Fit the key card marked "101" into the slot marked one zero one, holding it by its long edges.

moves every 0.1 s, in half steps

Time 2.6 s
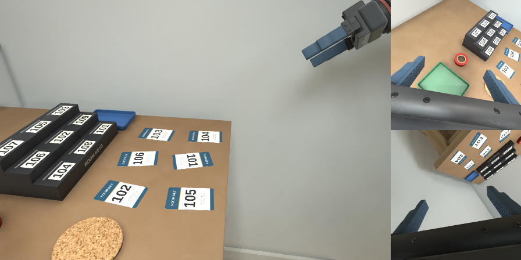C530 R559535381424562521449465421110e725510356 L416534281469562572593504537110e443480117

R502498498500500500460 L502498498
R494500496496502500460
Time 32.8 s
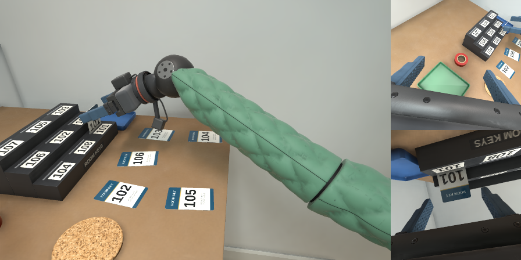C530 R441562382409540512486499401090e585571298 L416534281469562572593504537110e443480117

R569428491
R567416490
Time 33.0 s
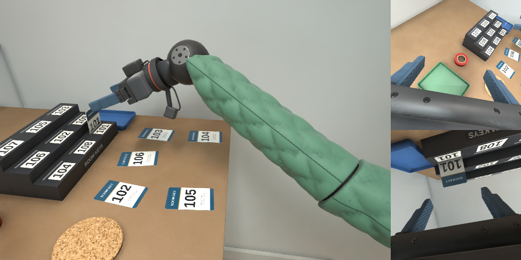C530 R448554380409540513486499401090e588573296 L416534281469562572593504537110e443480117

R559412492e511504509
R542426495e503500516
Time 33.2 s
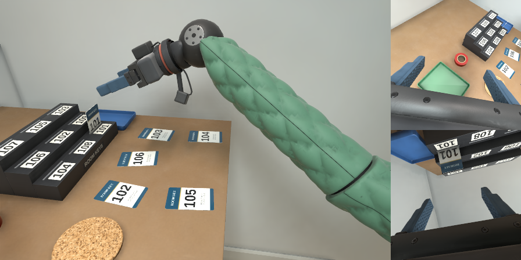C530 R454545380409540513486499401090e590574296 L416534281469562572593504537110e443480117

R530442498
R514468499
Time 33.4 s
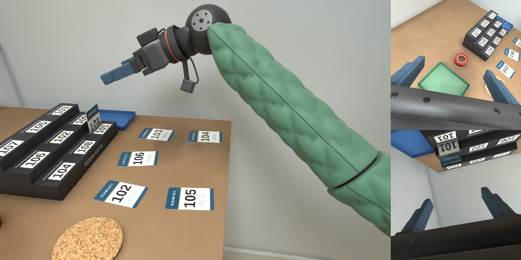C530 R456540379409540512486499401090e590574297 L416534281469562572593504537110e443481117

hold
hold
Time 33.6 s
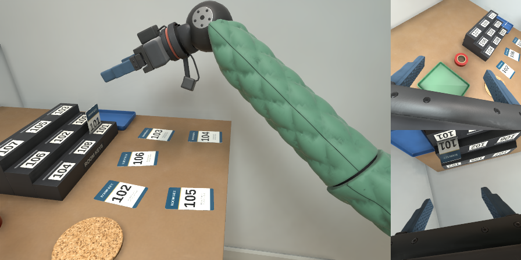C530 R456540379409540512486499401090e590574297 L416534281469562572593504537110e443481117

hold
hold
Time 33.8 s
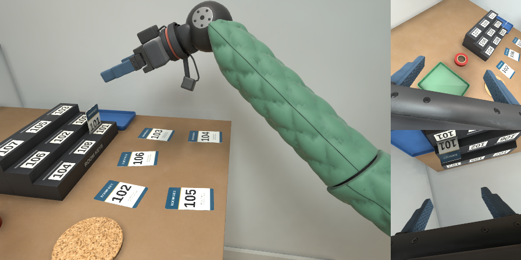C530 R456540379409540512486499401090e590574297 L416534281469562572593504537110e443481117

hold
R504498500
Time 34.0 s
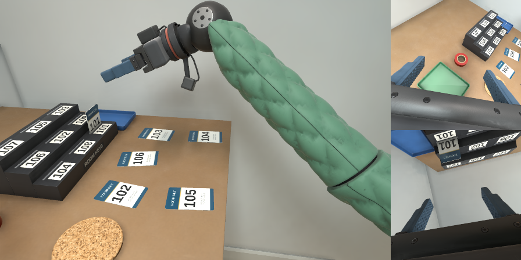C530 R456540379409540512486499401090e590574297 L416534281469562572593504537110e443481117

hold
hold
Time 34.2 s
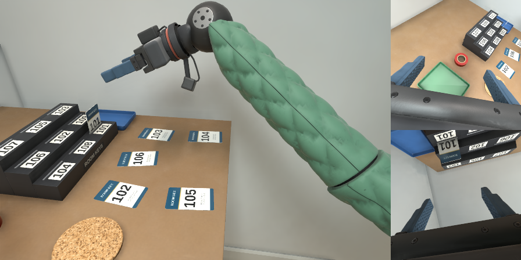C530 R456540379409540512486499401090e590574297 L416534281469562572593504537110e443481117

R502496500
done
